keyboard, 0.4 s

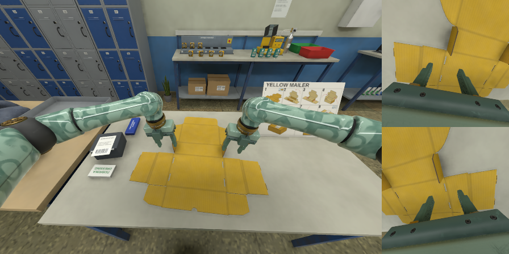R 175 435 336, -16 99 2, 98 17 -10, 57. L -104 435 364, 17 99 0, 98 -16 -10, 60. Base. Head 5 43. Camera 1323, 0 68 74, 100 0 0

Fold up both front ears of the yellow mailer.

R> d18 f16 s93 l3 z2 L> a35 f16 s87 j3
